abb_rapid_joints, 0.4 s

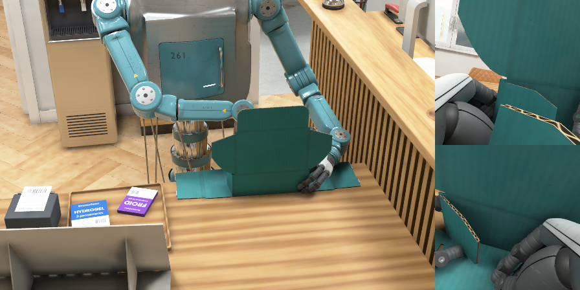R joints 53 -11 -85 71 15 -71 111, 432 190 816, -6 45 -89, 95 -25 -19, 0, tips 15 46 122, 22 50 125, 4 43 121. L joints 2 25 2 76 119 -46 -48, 471 260 815, 27 -84 -47, -93 -10 -36, 23, tips 19 -33 123, 21 -71 125, 4 -71 125. Torso joints 329. Base. Camera 1988 -227 1913, -84 14 -52, 17 99 -1
T_ROB_R: MoveAbsJ [53.3,-11.2,-84.7,70.5,15.2,-71.5,111.3], vmax, fine, tool0;
T_ROB_R: g_MoveTo 0.0;
T_ROB_R: Set_thumb [14.6,46.1,122.2];
T_ROB_R: Set_index [22.1,50.0,125.1];
T_ROB_R: Set_middle [4.3,42.6,120.6];
T_ROB_L: MoveAbsJ [2.4,25.4,2.3,75.9,119.3,-45.9,-48.4], vmax, fine, tool0;
T_ROB_L: g_MoveTo 23.0;
T_ROB_L: Set_thumb [19.5,-33.0,122.6];
T_ROB_L: Set_index [21.0,-70.9,125.3];
T_ROB_L: Set_middle [4.1,-71.2,124.8];
Set_torso [329.1];
Set_base [0.0,0.0,0.0];

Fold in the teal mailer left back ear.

T_ROB_R: MoveAbsJ [53.8,-1.8,-85.4,84.8,15.0,-65.6,113.7], vmax, fine, tool0;
T_ROB_R: g_MoveTo 15.8;
T_ROB_R: Set_thumb [15.6,26.5,124.1];
T_ROB_R: Set_index [22.2,68.7,126.0];
T_ROB_R: Set_middle [2.7,67.6,125.3];
T_ROB_L: MoveAbsJ [2.3,25.1,2.2,75.5,119.1,-45.9,-48.8], vmax, fine, tool0;
T_ROB_L: g_MoveTo 31.4;
T_ROB_L: Set_thumb [14.5,-24.5,124.4];
T_ROB_L: Set_index [21.0,-69.9,125.3];
T_ROB_L: Set_middle [4.1,-71.3,124.8];
